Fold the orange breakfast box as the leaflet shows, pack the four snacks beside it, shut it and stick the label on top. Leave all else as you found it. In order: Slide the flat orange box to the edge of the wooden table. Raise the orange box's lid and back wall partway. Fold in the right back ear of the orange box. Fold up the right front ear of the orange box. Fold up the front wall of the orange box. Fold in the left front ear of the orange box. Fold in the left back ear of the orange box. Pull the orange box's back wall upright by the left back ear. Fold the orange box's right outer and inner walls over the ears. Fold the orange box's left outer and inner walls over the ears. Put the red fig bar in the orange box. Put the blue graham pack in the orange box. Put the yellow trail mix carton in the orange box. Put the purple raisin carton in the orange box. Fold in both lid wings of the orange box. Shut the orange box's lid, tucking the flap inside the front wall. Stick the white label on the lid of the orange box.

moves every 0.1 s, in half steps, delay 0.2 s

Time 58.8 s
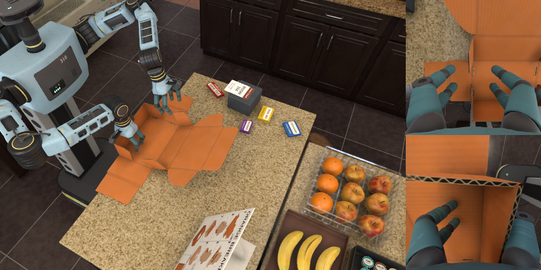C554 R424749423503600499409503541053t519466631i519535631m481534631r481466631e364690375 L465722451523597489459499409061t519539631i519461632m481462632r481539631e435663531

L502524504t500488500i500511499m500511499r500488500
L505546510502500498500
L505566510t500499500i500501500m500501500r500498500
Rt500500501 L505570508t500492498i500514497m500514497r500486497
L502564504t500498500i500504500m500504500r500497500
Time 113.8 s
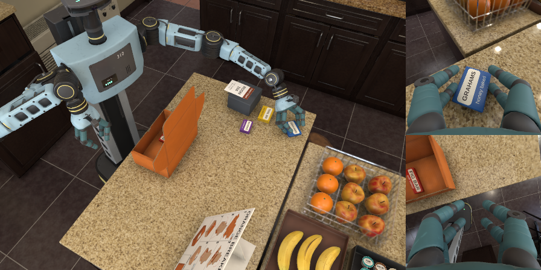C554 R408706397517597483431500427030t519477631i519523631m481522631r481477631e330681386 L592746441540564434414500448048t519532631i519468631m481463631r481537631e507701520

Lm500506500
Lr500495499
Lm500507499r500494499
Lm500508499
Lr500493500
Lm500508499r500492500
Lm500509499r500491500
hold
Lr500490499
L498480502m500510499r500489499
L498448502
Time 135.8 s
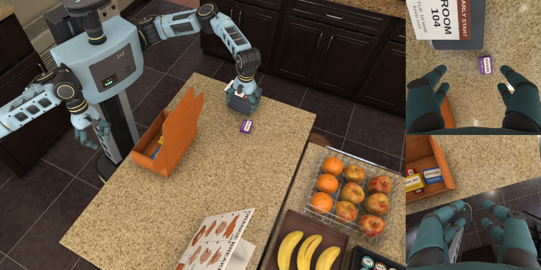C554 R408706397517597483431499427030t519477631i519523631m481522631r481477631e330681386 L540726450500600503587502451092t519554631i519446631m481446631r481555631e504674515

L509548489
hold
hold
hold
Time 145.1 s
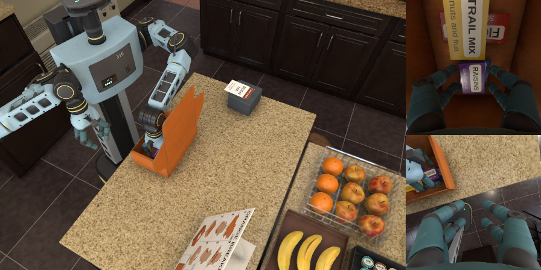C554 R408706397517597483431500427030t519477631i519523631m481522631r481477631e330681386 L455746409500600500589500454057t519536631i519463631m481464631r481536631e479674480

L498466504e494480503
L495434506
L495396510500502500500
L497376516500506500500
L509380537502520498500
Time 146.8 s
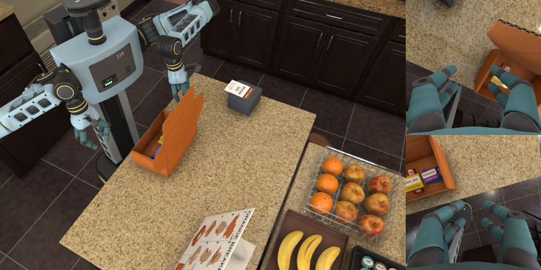C554 R408706397518597483431500427030t519477631i519523631m481522631r481477631e330681386 L479711459515599497493498400057t519536631i519463631m481464631r481536631e501661527

L565482628499584488500e482580659
L551486603499566490500e475572626
L538490574501548494500e476554586
L520494542500528496500e484532545
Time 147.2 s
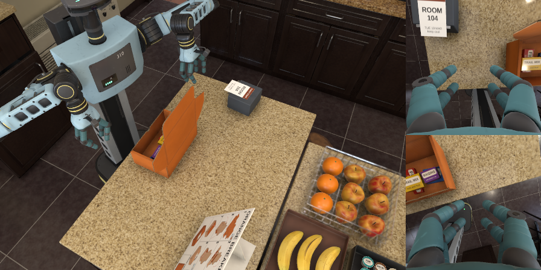C554 R408706397517597483431500427030t519477631i519523631m481522631r481477631e330681386 L492707483518597485441499419057t519536631i519463631m481464631r481536631e500675562

L508498519e490510519
Le497504508
hold
hold
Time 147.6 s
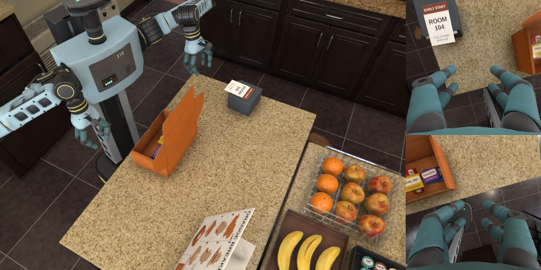C554 R408706397517597483431500427030t519477631i519523631m481522631r481477631e330681386 L494706488518597483431500427057t519536631i519463631m481464631r481536631e498679568

hold
B498498502
B492491508
B484480517
B475469526
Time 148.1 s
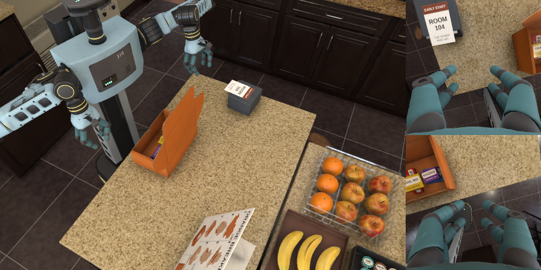C554 R408706397517597483432499427030t519477631i519523631m481522631r481477631e330681385 L494706489518597483432500427057t519536631i519463631m481464631r481536631e495679569

B468461532
B463455537
B460450541
B459449543
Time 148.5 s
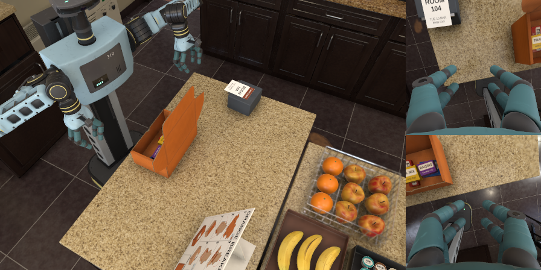C554 R400706397518597484437499423030t519477631i519523631m481522631r481477631e323681380 L481706494519597484437500423057t519536631i519463631m481464631r481536631e478679573

B461450542
B464455539
B468461533
B474469526
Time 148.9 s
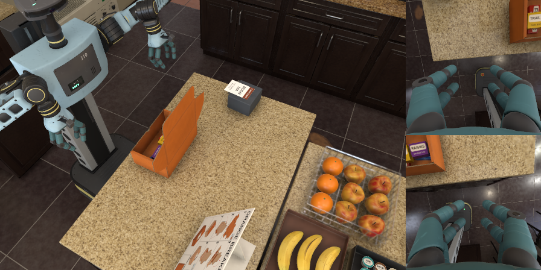C554 R386706395520597487446500416030t519477631i519523631m481522631r481477631e313681369 L454706501521597487446500416057t519536631i519463631m481464631r481536631e443679579

B483478518
B492489510
hold
hold
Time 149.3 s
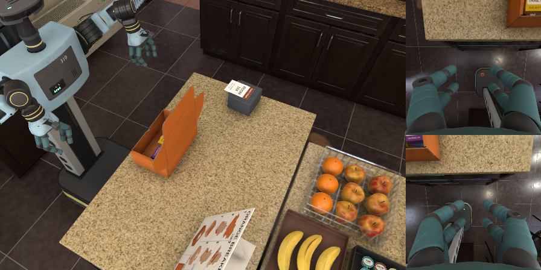C554 R377706392522597488453500412030t519477631i519523631m481522631r481477631e306681361 L436706503522597489453500412057t519536631i519463631m481464631r481536631e419679581

hold
hold
hold
hold
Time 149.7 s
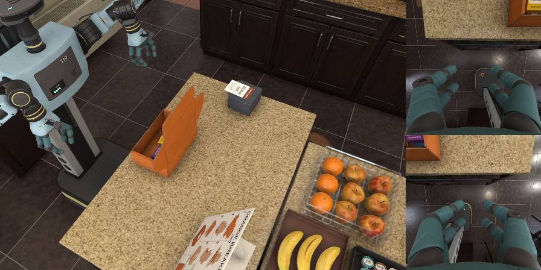C554 R378706392521597488454499411030t519477631i519523631m481522631r481477631e306681360 L437707504522597489454500411057t519536631i519463631m481464631r481536631e418679581

hold
hold
hold
hold
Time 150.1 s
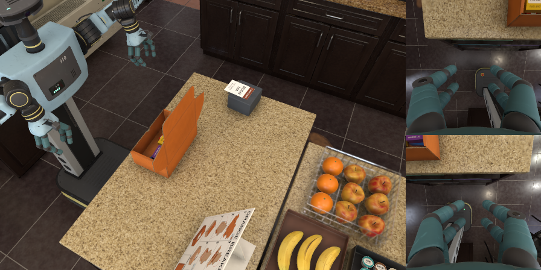C554 R377706392521597488454500411030t519477631i519523631m481522631r481477631e306681360 L436706503522597489454500411057t519536631i519463631m481464631r481536631e418679581

R526496496508516505500 L516496477501484510500t500498500i500502500m500502500r500498500
R559492491517534512500 L540490453500466520500t500488500i500512500m500512500r500488500
R598488484527556518500 L567488424499444532500
R624486481534570519500 L584486407497432538500t500489500i500512500m500511500r500489500
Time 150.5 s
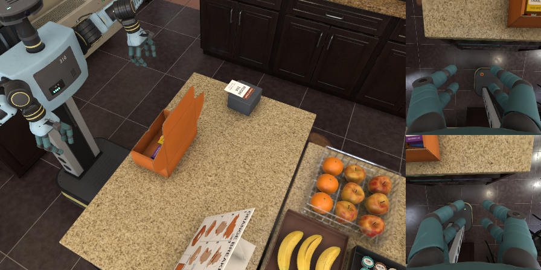C554 R379706392520597489450501413030t519477631i519523631m481522631r481477631e307681360 L437706502520598490458499409055t519535631i519464631m481464631r481536631e418679580

R634484480539578517500 L591484396494424542500t500497499i500506499m500506499r500494499
R638482480543582514500e614476524 L594482394488420543500t500498500i500504500m500503500r500497500e546466384
R636482480543584508500 L594480394482418543500t500497500i500505499m500505499r500496499
R636482478544584502500 L593482396477416538500t500501500i500500501m500500501r500501500
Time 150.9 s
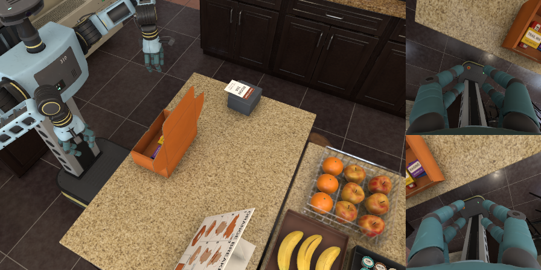C554 R402703389505600508417508445030t519477631i519523631m481522631r481477631e331675362 L453703484497600491502491400031t519524630i519476631m481476631r481524631e431670559

R635482476545584494500 L597482400471416536500t500497500i500505499m500505499r500495499
R631480471545584488500 L600484410467416531500t500501500i500499500m500499500r500500501
R624476457544584482500 L610484433462418527500m500499500
R613474442542584478500 L618484456458418522500
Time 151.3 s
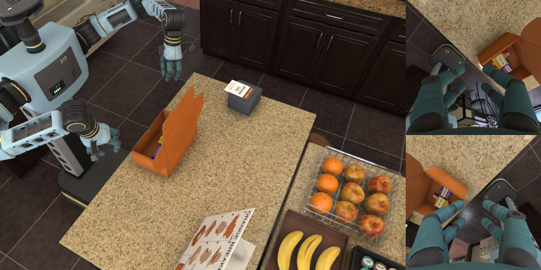C554 R423701386511596527402515487030t519477631i519523631m481522631r481477631e343674366 L467701469484596476545485412027t519522631i519479631m481479631r481522630e434669546

R601470426538582473500 L626484481456418518500r500501500
R589470421535580471500 L627490497457422514500
R576480432527568472500 L606500499461432509500
R562496451520554476500 L581512495470446503500
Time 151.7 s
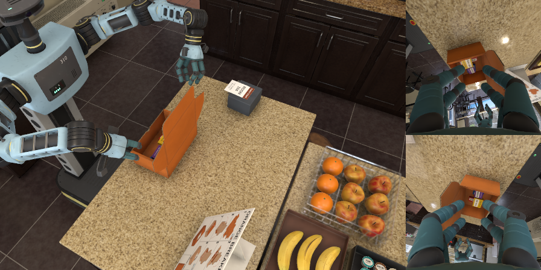C554 R445696375540583538412523542030t519477631i519523631m481522631r481477631e351676369 L490698461491583445584477451029t519523631i519478631m481477631r481523631e437673538

R544508476512536483500 L545518488480466500500
R525514494 L519520488490482499500
R510512503503508494500 L503514492
L498506496498496500500
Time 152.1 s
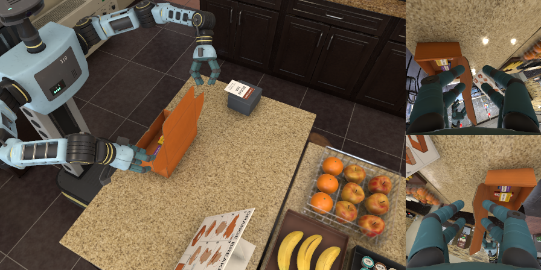C554 R454696369557575533428526564030t519477631i519523631m481522631r481477631e351678369 L501700460504575434593474475029t519523631i519478631m481477631r481523631e438676540

L496502500
hold
hold
hold
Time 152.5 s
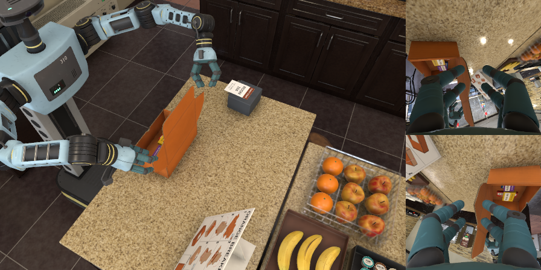C554 R455697370559574533429527565030t519477631i519523631m481522631r481477631e351679368 L501701459505574433594474478029t519523631i519478631m481477631r481523631e438677541

hold
hold
L496498500
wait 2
R505514512t500505500i500494500m500496501r500505500 L491514489t500496500i500504500m500505500r500495500
R512530523 L486530479498502498500
R515544531i500494500r500505500 L483544470t500496500i500504500
R517546532t500505500i500494500m500495500r500505500 L483544470t500496500i500504500m500505500r500495500e502510496
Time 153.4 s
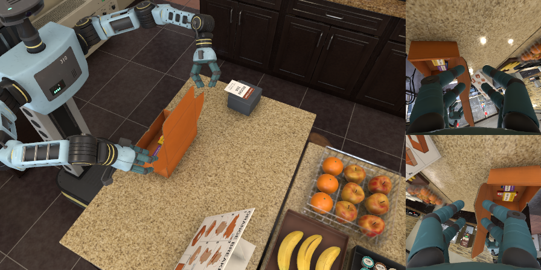C554 R455698370559574533429527565028t519478631i519523631m481522631r481478631e351679368 L501702458505574433594474478029t519523631i519478631m481478631r481522631e438677541

R515542529t500505500i500494500m500494500r500505500 L484534479500500500500t500496500i500504500m500505500r500495500
R512538527t500505500i500494500m500494500r500505500 L487520487t500496500i500504500m500505500r500495500
R506526519t500505500i500494500m500494500r500505500 Lt500496500i500504500m500505500r500495500
Rt500505500i500494500m500494500r500505500 Lt500496500i500504500m500505500r500495500
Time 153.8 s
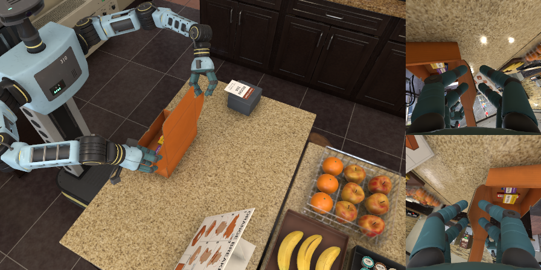C554 R458705375559574533429527565015t519484631i519515631m481516631r481484631e352682368 L498709453505574433594473477018t519517631i519483631m481484631r481516631e438679541

Rt500505500i500494500m500494500r500505500 L498500500t500496500i500504500m500505500r500495500
Rt500499500i500494500m500494500r500505500 Lt500496500i500504500m500505500r500495500
Rm500494500r500505500 Lt500496500i500504500m500505500r500495500
Rt500502499i500498499m500498499r500501499 Lt500496500i500504500m500505500r500497500
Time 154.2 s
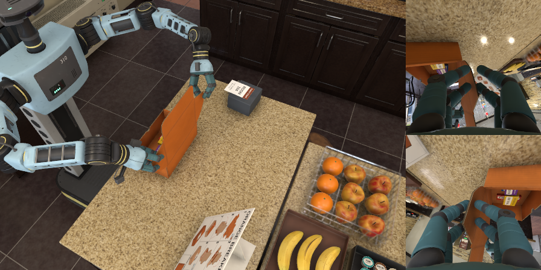C554 R459708377559574533429527565003t519490631i519509632m481510631r481489631e352683368 L498710452505574433594473478009t519513631i519487631m481489631r481511631e438679541

R498498502t500514494i500484491m500484491r500516491 Lt500496501i500499501m500499500r500500499
Rt500524487i500471479m500470479r500531479 Lt500496500i500498500m500499499r500500499
Rt500528482i500462468m500461468r500539469 Lt499500500i500501500m500503499r500496499
Rt500527483i500463470m500463470r500538470 Lt500494496i500513495m500515494r500486494
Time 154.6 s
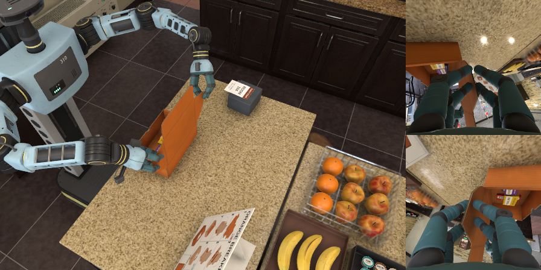C554 R459709377559574533429527565000t519490631i519506631m481507632r481491631e352683368 L498710452505574433594473478001t519508631i519491631m481492632r481509632e438679541

Rm500464471 Lt500486491i500526486m500528485r500473485
Lt500477485i500536474m500538472r500462472
Lt500482489i500528480m500532478r500468478
R496498502500504500500 Lt500490494i500519488m500524486r500476486
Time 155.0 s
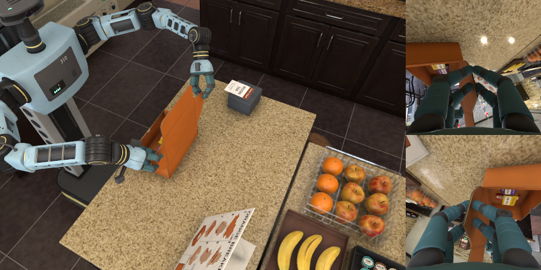C554 R459708377558574533429527565000t519492630i519505630m481505630r481492630e352683368 L498710452505574433594473477000t519505630i519494630m481493631r481508631e439679541

R492500505500518500500e483488492 L498500502t500497497i500509494m500515492r500485492
R485500513500536500500 Lt500503501i500499500m500505498r500494498
R478500518498556498500 L494500503500494498500t500503501i500498500r500494498
R476500526498568498500 L488500505500486498500m500505498
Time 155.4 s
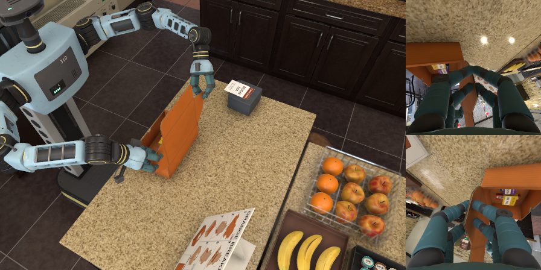C554 R459709377559574532431526567000t519492630i519505630m481505630r481492630e351683368 L498710452505574433594473477000t518505629i519495629m481494631r481508631e439679541

R477498530500574500500 L479500508500474500500
R481498532502576500500 L471500510500462500500t500490495i500515492m500520489r500479489
R487498531506572503500 L463500511500448500500t500480488i500529480m500533477r500465476
R489498531512566503500 L453500510500438500500t500477484i500533473m500538468r500459467
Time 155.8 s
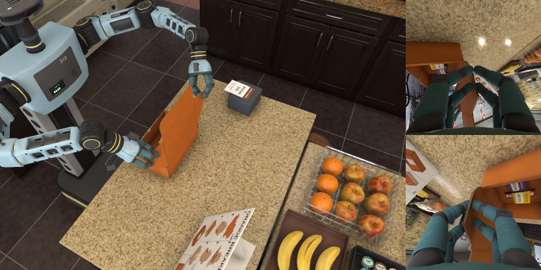C554 R456709380567574509458527587000t519492630i519505630m481505630r481492630e344677365 L497710453510574434595472484000t518508630i519492630m481493631r481509632e438678544

R491500529518558504500 L443500505498430500500t500483489i500526481m500532477r500465475
R491500529524554502500 L438500499496426500500t500490494i500517489m500524485r500473483
R491500529526548498500 L436500492494428503500t500496498i500508495m500515492r500481490
R494500528529544494500 L437500486491432511500t500503501i500498500m500505498r500491496
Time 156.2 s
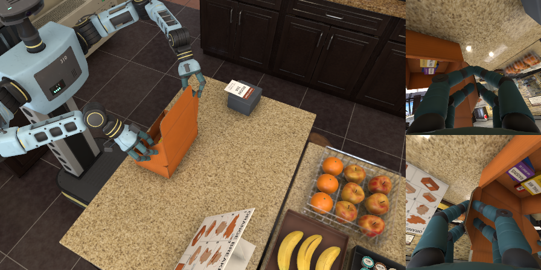C554 R454709385565575487494522597000t519492630i519504630m481505630r481493630e345672368 L491711454531574441595472515000t518505628i519496628m481496630r481509632e434673553

R498500528531540491500 L439502481486436519500t500504501i500495501m500503499r500493497
R498502526531536489500e508498505 L444502475480442524500t500504501
R498502526529530485500t500525485e498500500 L446506471474446526500t500498499i500504498m500510495r500485493
R496504524526524478500 L451508468466452525500t500486493i500521488m500525485r500470483
